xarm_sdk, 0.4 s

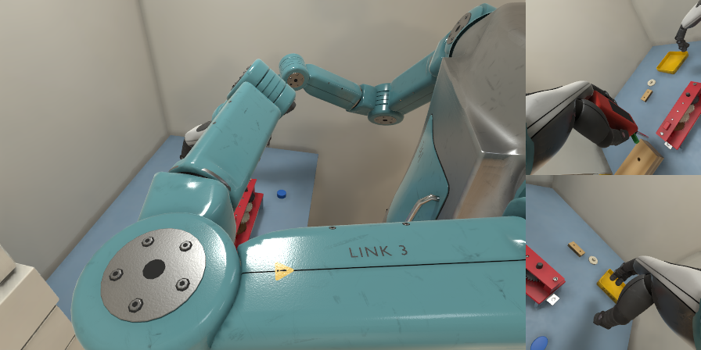R 499 -283 174, 0 1 -100, 99 13 0, 69, tips 15 4 124, 24 89 125, 6 89 125. L 472 24 291, 5 0 -100, -97 22 -5, 36, tips 15 -18 124, 24 -69 125, 6 -69 125. Base. Camera 251 419 657, 23 -74 -63, -96 -29 0
right.set_servo_cartesian([499.4, -282.6, 174.5, -179.9, -0.3, 97.5])
right.set_gripper_position(614)
right.move_thumb(15.0, 4.4, 124.2)
right.move_index(23.7, 88.9, 125.4)
right.move_middle(6.2, 88.6, 124.9)
left.set_servo_cartesian([471.7, 23.8, 291.2, -177.2, 0.8, -102.6])
left.set_gripper_position(316)
left.move_thumb(15.3, -18.1, 123.9)
left.move_index(23.5, -68.8, 125.2)
left.move_middle(5.7, -68.8, 125.1)
base.move(0.0, 0.0, 0.0)

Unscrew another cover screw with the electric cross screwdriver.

right.set_servo_cartesian([499.3, -282.2, 174.2, -179.8, -0.3, 97.3])
right.set_gripper_position(615)
right.move_thumb(15.1, 4.5, 124.3)
right.move_index(23.6, 88.8, 125.2)
right.move_middle(6.2, 88.5, 124.9)
left.set_servo_cartesian([487.7, 99.9, 284.3, -177.3, 0.8, -89.3])
left.set_gripper_position(187)
left.move_thumb(16.3, -50.1, 115.0)
left.move_index(21.5, -49.5, 118.9)
left.move_middle(5.5, -51.3, 117.4)
